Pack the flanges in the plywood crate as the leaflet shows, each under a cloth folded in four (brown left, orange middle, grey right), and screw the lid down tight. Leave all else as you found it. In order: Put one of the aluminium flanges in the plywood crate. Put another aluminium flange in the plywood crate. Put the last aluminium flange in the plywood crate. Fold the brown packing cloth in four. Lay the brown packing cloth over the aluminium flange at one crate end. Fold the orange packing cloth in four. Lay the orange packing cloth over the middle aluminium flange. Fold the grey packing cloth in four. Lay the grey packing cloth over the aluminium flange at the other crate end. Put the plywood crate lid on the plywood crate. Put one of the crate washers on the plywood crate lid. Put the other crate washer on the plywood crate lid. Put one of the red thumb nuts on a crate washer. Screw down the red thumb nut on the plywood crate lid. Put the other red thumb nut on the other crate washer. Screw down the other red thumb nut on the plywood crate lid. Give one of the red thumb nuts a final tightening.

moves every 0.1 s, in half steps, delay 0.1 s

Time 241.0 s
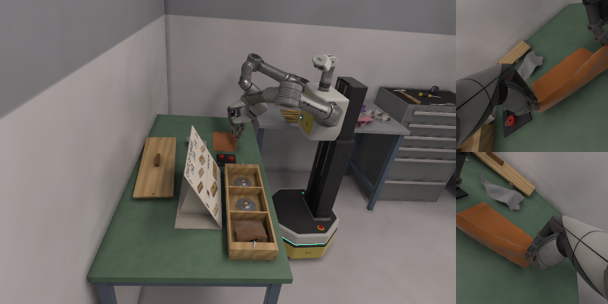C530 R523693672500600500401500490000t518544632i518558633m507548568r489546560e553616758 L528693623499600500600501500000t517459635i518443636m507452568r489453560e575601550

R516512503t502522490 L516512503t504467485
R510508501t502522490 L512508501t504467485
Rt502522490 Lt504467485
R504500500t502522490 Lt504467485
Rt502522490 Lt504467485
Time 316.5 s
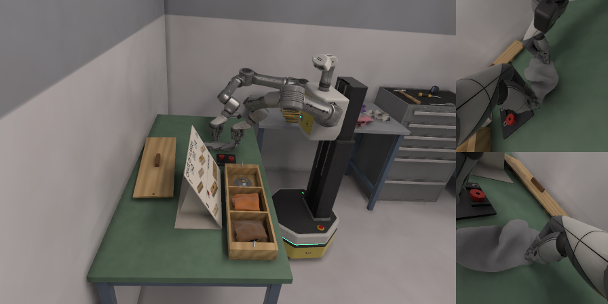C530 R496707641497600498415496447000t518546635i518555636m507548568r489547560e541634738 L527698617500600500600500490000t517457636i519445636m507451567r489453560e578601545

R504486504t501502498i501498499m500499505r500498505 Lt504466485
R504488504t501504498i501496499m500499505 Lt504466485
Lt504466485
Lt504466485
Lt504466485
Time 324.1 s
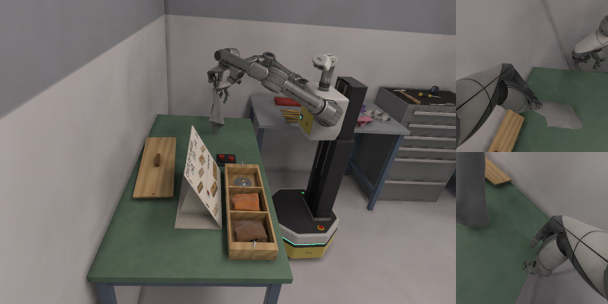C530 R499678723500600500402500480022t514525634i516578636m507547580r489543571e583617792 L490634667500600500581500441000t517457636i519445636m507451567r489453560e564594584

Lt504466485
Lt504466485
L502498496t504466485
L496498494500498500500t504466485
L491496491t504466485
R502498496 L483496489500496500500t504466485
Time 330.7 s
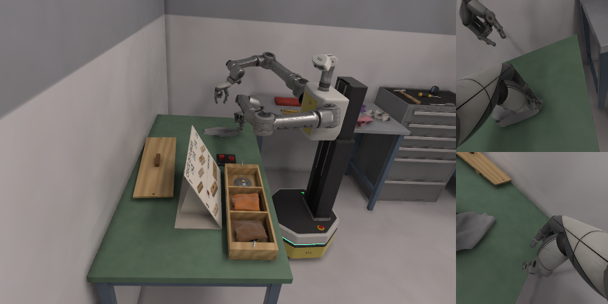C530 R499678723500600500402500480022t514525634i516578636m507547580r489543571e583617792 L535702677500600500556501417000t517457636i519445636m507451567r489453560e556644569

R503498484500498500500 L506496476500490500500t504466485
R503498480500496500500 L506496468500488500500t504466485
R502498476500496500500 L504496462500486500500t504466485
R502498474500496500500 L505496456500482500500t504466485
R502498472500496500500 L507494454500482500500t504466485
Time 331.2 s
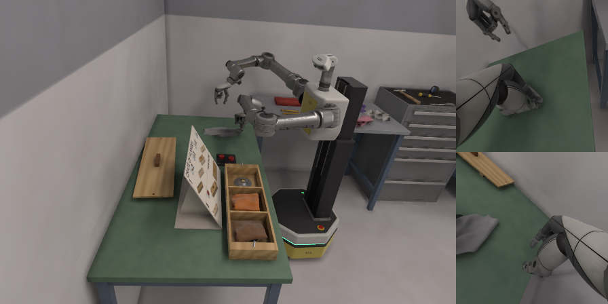C530 R499678718500600500402500478022t514525634i516578636m507547580r489543571e580618790 L536701669500600500565501424000t517457636i519445636m507451567r489453560e558643562

R502496472500496500500 L507494454498482498500t504466485
R502496472500496500500 L505496456498480498500t504466485
R502498472500496500500 L505496460500480500500t504466485
R502500472500496500500 L504496462500480500500t504466485
R502500472500496500500 L504496464498482500500t504467485
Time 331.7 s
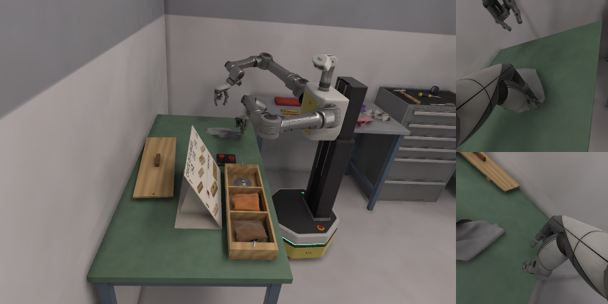C530 R499678711500600500403500474022t514525634i516578636m507547580r489543571e575618787 L537701658500600501578500437000t517457636i518445636m507451567r489453560e562641554

R502500472500496500500 L502496466498482500500t504467485
R502500472500496502500 L502494468500480500500t504467485
R502498472500496502500 L502496468500480500500t504467485
R504498472500494500500 L502496470498482500500t504466485
R504500472 L502496472498482500500t504467485
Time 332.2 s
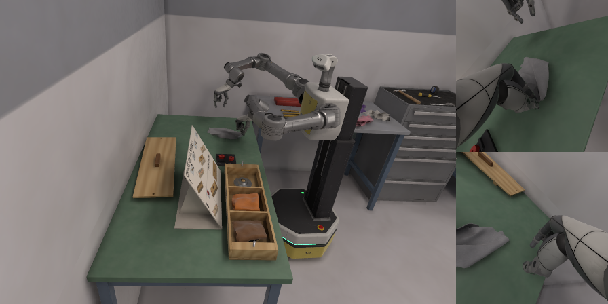C530 R499678704500600500405500470022t514525634i516578636m507547580r489543571e571618784 L537700649501600500588500452000t517457636i518445635m507451567r489453560e565640549

R504500472500496500500e483496483 L502496472500480502500t504467485
R502500472500494500500 L502498470500480500500t504465484
R502500472500494500500 L502496470500480500500t504465484
R504500472500496500500 L502496470498480500500t504466484
R504500472500496500500 L502496470498482500500t504466484
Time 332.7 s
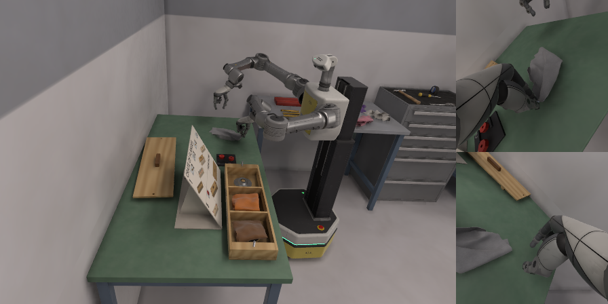C530 R499679697500600500406501466022t514525634i516578636m507547580r489543571e567618780 L536699641500600500595500469000t517457636i519445635m507451567r489453560e567638546

R504500472500496502500 L502496470500482500500t504466484
R502500472500496502500 L502496468500480500500t504466484
R502500472500494500500 L500498468498480500500t504466485
R504500474500494500500 L500498468500482500500t504466485
R504500474498496500500 L500496468500482500500t504466485
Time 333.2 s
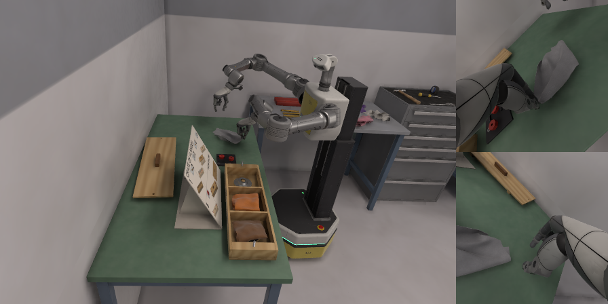C530 R499680690500600500408500462022t514525634i516578636m507547580r489543571e563619776 L536699633500600500599500486000t517457636i519446635m507451567r489453560e569637542

R504500472498496500500 L500496468498480500500t504466485
R502500472500496500500 L500496468498480500500t504466485
R502500474500494500500 L500496470500482500500t504466485
R504500476 L502496472500484500500t504466485
R503500482500496502500 L502498476500486502500t504466485
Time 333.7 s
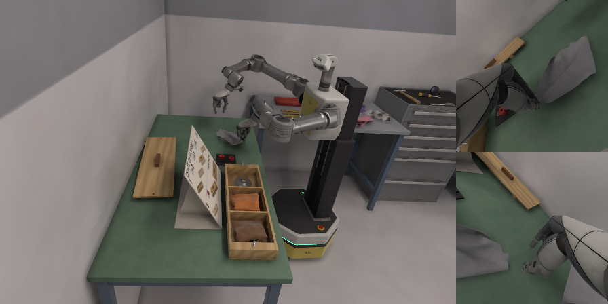C530 R499680683501600500409500458022t514525634i516578636m507547580r489543571e560619771 L536698625501600500600499503000t517457636i518446635m507451567r489453560e572636539

R503500486 L501498484500490502500t504466485
R503500490 L501498490498494500500t504466485
L502498494498496500500t504466485
L502498498t504467485
Lt504467485
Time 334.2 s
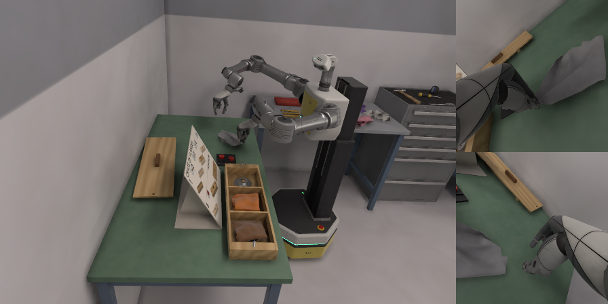C530 R499681680500600500410500456022t514525634i516578636m507547580r489543571e559620770 L535698621500600500599500510000t517457636i518445635m507451567r489453560e573636538

Lt504467485
Lt504467485
Lt504467485
L502498502t504467485
Lt504467485
R502498502 Lt504467485
Lt504467485
Lt504467485
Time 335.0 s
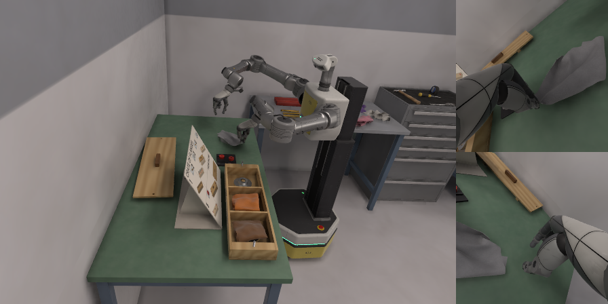C530 R499680681500600500410500456022t514525634i516578636m507547580r489543571e559620770 L535698621500600500599500510000t517457636i518445635m507451567r489453560e572636538

Lt504467485
Ri500498500 Lt504467485
R504500494t501504500i500495500 Lt504467485
R505504488500498500500t501504499i500495499 Lt504467485
R505508480500496500500t502513497i501486496m500500498r500500498 Lt504467485
R506512474500496500500t500501500i499499500m500500501r499500500 Lt504467485
R508516466500496500500t500502500i500496500m499500500r499500500 Lt504467485
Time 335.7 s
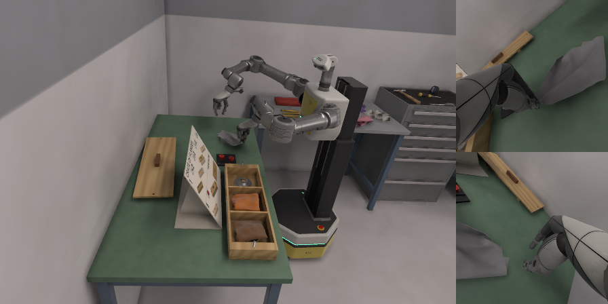C530 R500682678500600500411500455008t516533633i517568634m507547579r489544570e557621768 L535698621500600500599500510000t517457636i518445635m507451567r489453560e572636538

R509520460500494500500t502509498i502491497m500500498r500500498 Lt504467485
R509524456500494500500t500498500i500501500m500500501r501500501 Lt504467485
R509524454500494500500t499496501i499507501 Lt504467485
R511524455500494500500r500500502e476508460 Lt504467485
R511522455500492500500i499504501e478510463 Lt504467485
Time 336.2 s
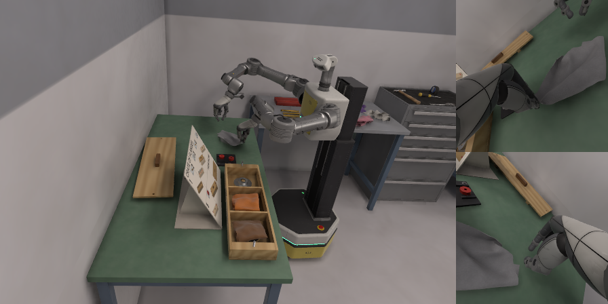C530 R501688666501600500413501450011t515531633i517571635m507547580r490543571e551623760 L535698621500600500599500510000t517457636i518445635m507451567r489453560e572636538

R511522455500492502500 Lt504467485
R509524456500494502500 Lt504467485
R509524456500494500500 Lt504467485
R511524457500494500500 Lt504467485
R513524457500494500500 Lt504467485
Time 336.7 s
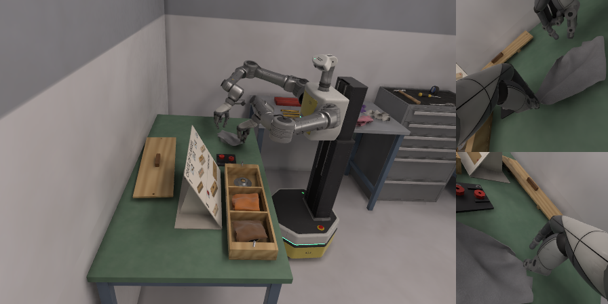C530 R503695654501600500417501445014t515530634i516573636m507547581r489543572e546627750 L535698621500600500599500510000t517457636i518445635m507451567r489453560e572636538

R513524457500494502500 Lt504467485
R512524463498494502500 Lt504467485
R510522473 Lt504467485
R507518482500498500500 Lt504467485
R505516490 Lt504467485
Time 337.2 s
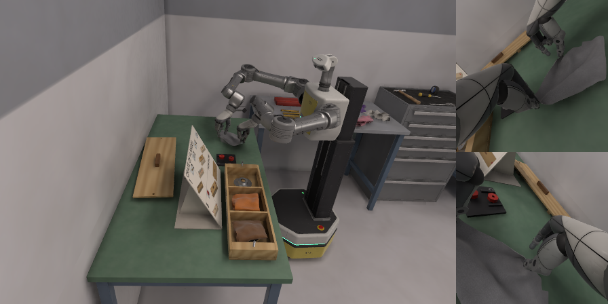C530 R506702645500600500419500441014t515530634i516573636m507547581r489543572e543631743 L535698621500600500599500510000t517457636i518445635m507451567r489453560e572636538

R504512496 Lt504467485
Lt504467485
Lt504467485
Lt504467485
R502498500 Lt504467485
Lt504467485
